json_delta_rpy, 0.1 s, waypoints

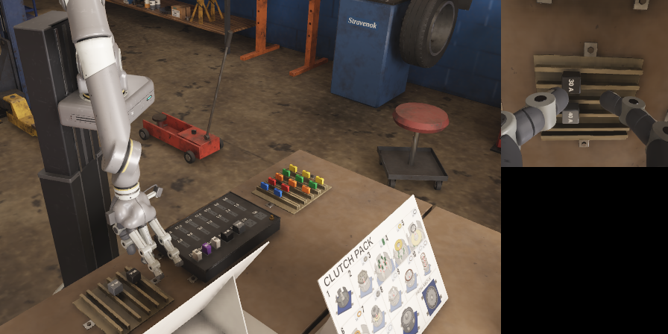R 351 -414 116, 6 -3 -100, 90 -44 7, 33, tips 0 -29 176, 30 124 157, 0 27 178, -30 124 157. Base. Camera 878 -1318 983, -21 83 -52, 97 26 2

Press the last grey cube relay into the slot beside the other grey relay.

{"arm": {"position": {"x": -29.1, "y": -36.2, "z": -8.0}, "rotation": {"roll": -0.1, "pitch": 0.2, "yaw": 0.2}, "grip": 0.21, "thumb": {"thumb_x": 0.0, "thumb_y": 0.6, "thumb_z": 0.3}, "index": {"index_x": 0.0, "index_y": -0.5, "index_z": 0.8}, "middle": {"middle_x": 0.0, "middle_y": 0.1, "middle_z": -0.1}, "ring": {"ring_x": 0.0, "ring_y": -0.4, "ring_z": 0.8}}, "base": {"forward": 1.1, "left": 0.0, "turn_left": 0.0}}
